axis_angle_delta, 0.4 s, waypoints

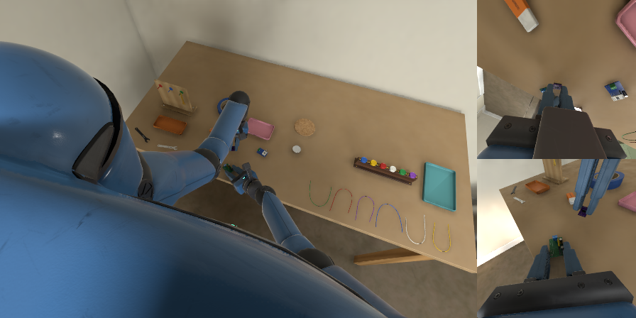R 409 265 19, 27 82 -50, 95 -31 0, 29. L 494 309 59, -31 -5 -95, 54 -83 -13, 15. Camera 85 33 904, 39 24 -89, 52 -85 0

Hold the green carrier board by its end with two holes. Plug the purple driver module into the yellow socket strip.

right position: 0.0 0.0 0.0; gripper: 0.0
left position: -2.9 -1.9 0.2; rotation: -0.13 0.34 -0.93 36.3; gripper: 0.0
